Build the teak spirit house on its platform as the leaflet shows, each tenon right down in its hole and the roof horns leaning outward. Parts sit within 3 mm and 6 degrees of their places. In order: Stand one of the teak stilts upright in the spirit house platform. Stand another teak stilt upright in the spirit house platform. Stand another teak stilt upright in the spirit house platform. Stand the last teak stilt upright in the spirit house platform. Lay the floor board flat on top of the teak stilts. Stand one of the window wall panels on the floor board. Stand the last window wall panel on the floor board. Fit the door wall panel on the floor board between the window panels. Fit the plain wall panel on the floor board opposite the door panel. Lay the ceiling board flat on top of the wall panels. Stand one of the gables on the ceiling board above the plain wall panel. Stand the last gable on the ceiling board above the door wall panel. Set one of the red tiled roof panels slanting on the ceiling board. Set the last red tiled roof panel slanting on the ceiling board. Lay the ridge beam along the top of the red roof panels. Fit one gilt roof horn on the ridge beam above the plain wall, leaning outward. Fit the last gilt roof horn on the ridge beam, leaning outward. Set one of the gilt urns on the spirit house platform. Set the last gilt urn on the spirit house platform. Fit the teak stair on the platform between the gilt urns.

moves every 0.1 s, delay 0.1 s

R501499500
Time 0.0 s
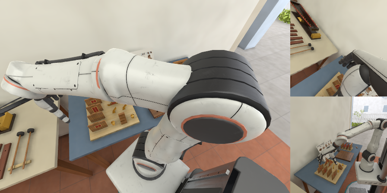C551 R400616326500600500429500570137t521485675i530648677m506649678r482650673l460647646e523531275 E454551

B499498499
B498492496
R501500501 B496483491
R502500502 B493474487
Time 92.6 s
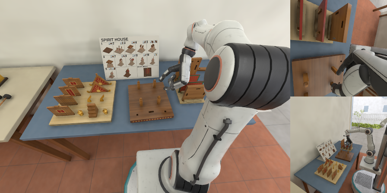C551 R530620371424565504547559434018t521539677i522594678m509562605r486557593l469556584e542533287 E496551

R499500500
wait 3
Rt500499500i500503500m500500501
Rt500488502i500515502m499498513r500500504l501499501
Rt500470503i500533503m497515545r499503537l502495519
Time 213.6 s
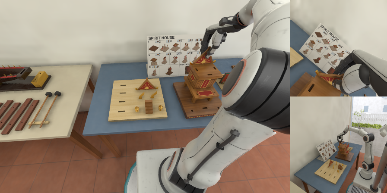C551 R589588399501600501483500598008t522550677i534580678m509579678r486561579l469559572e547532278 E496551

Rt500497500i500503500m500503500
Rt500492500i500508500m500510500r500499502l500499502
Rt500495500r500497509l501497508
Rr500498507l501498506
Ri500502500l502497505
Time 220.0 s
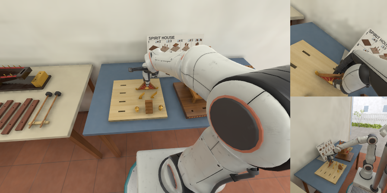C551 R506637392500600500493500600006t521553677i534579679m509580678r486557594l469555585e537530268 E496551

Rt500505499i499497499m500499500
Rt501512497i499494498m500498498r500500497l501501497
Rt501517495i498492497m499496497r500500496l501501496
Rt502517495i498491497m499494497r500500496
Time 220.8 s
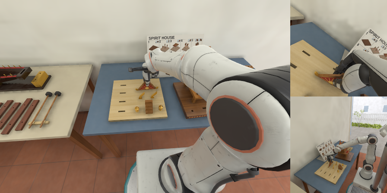C551 R506637392500600500493500600003t521554677i534578678m509579678r486557586l470557578e537530268 E496551

R500498499
R500492499r499501496l500501497
R501484499
R501479500r500501497l500501497
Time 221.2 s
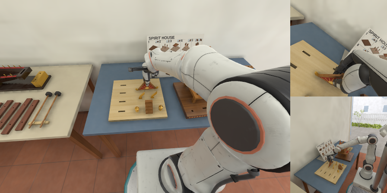C551 R506635392500600500493500600003t521554677i534578678m509579678r486558582l469558575e537530266 E496551

R500479500
R500487500r500502498
hold
hold
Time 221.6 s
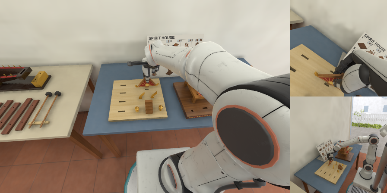C551 R506628392500600501493499600003t521554677i534578678m509579678r486560580l469559573e538530264 E496551

R501487499
R502471499
R505455499
R510447498
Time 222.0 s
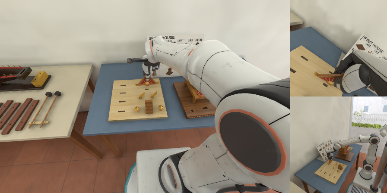C551 R506620392500600501493499600003t521554677i534578678m509579678r486560579l469559572e539530260 E496551

R519443496
R528444494
R539450492
R548459491
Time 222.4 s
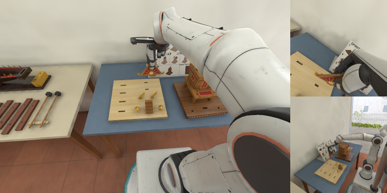C551 R516596390500600501493499600003t521554677i534578678m509579678r486560579l469559572e540530253 E496551

R554469490
R559477488500500500500
R562485488
R563489488
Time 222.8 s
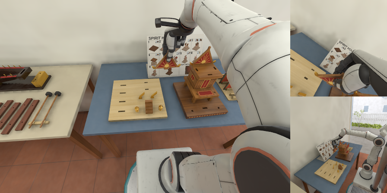C551 R539584385499600502493498600003t521554677i534578678m509579678r486560579l469559572e536531249 E496551

R562492488499500499500
R560493488
R559494489499500499500
R560494488
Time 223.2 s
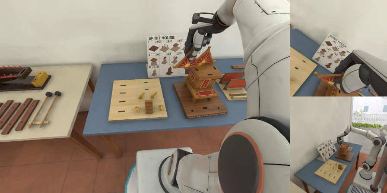C551 R565580380499600502493498600003t521554677i534578678m509579678r486560579l469559572e533531253 E496551

R558494488500500500500
R555497489
R539507492499500499500
R519515496
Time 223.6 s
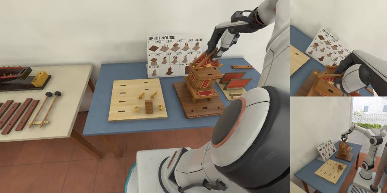C551 R589578374498600503492497600003t521554677i534578678m509579678r486560579l469559572e535530260 E496551

R507512499
hold
hold
hold
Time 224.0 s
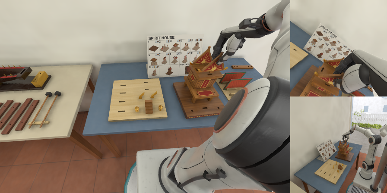C551 R592582374499600502492498600003t521554677i534578678m509579678r486560579l469559572e536530261 E496551

hold
hold
R499500499
hold
hold
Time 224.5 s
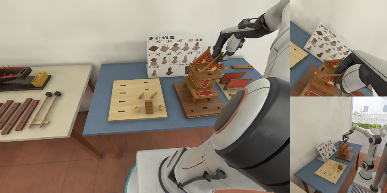C551 R592582374499600502492498600003t521554677i534578678m509579678r486560579l469559572e536530260 E496551

hold
R500500500
R500502499501500500500
R500504499
R500505499502500500500
R500505499
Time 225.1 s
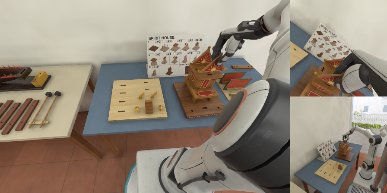C551 R592583374499600503492497600003t521554677i534578678m509579678r486560579l469559572e535530260 E496551

R500505499
R500504500
R500504500
R500504500
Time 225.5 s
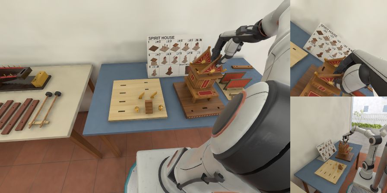C551 R592586374499600504492496600003t521554677i534578678m509579678r486560579l469559572e535530259 E496551

R500505500t503514496i498491497m500492496r499501500
R500505500
R499504500
R499504500
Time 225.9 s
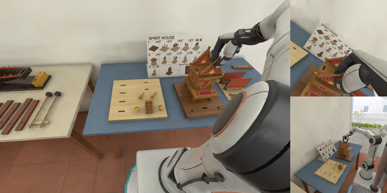C551 R592588374499600504492496600003t521554677i533578678m509579678r485561580l469559572e535530259 E496551

R500504499
R500499500
R500499500
hold
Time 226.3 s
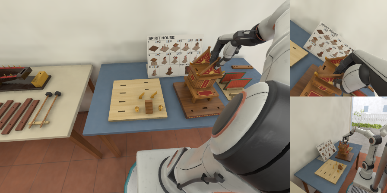C551 R592588374499600504492496600003t521554677i533578678m509579677r485561580l469559572e535530259 E496551

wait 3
Rt502513496i499492497m499494497
Rt501506499i499496499m500497499
Rt500499500i500501500m500501500
hold
Rt500499500i500502500m500502500
Rt500498500i500502500m500502500
Rt500496500i500504500m500504500
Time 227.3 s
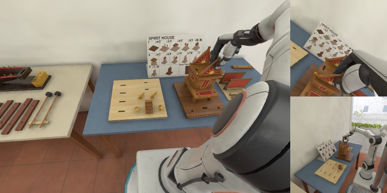C551 R592588374499600504492496600008t521552677i534580679m509581678r485561580l469559572e535530259 E496551

Rt500492500i500509500m500508500r500499502l501497504
Rt500494499m500506500r500497509l501496505
Rr500498506l500499506
Rr500499504l501499504
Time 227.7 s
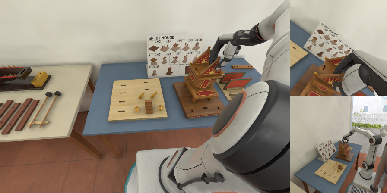C551 R592588374499600504492496600023t521545676i534589679m509588678r485558586l469556578e535530259 E496551

Rr500500503
Rl501500502
Rr500500503l501500502
Rr500500503l501500502
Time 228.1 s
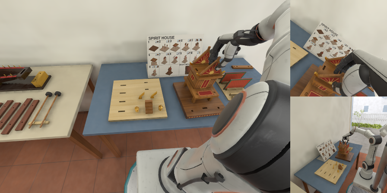C551 R592588374499600504492496600023t521544676i534589679m509588678r486558589l469556581e535530259 E496551

Rr500500503l501500503
Rr500500503
Rt500499500i500501499m500502500r500499502l500500502
R500491499t500493500i500506499m500507500
R500480499i500506500
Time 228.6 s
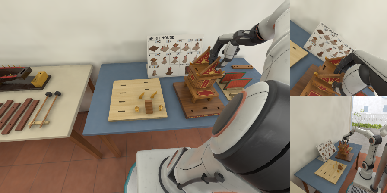C551 R592588374499600504492496600025t521544676i534589678m509590678r486557593l470555584e535530259 E496551

R500470499
R500467500
R506468504
R515472509
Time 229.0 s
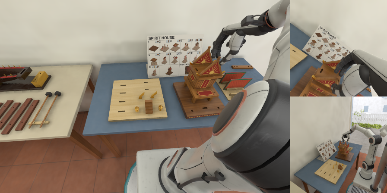C551 R592575374499600504492496600036t521538676i534595678m509595678r486557594l469555584e536530261 E496551

R528490515499500500500
R539514521
R546531525
R548537526500501500500
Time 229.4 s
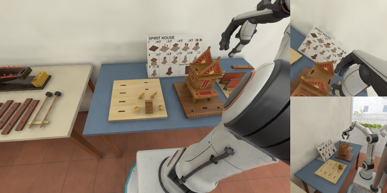C551 R606574381499600503492497600036t521538676i534595678m509595678r486557594l469555584e548531274 E496551

R548539526500501499500
R547539526
R548539526500500499500
R549539525500501499500
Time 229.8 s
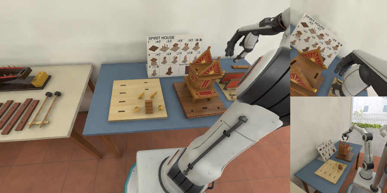C551 R629593394499600501493499600036t521538676i534595678m509595678r486557594l469555584e564538289 E496551

R547539525
R546539525501501498500
R545539525
R543538524
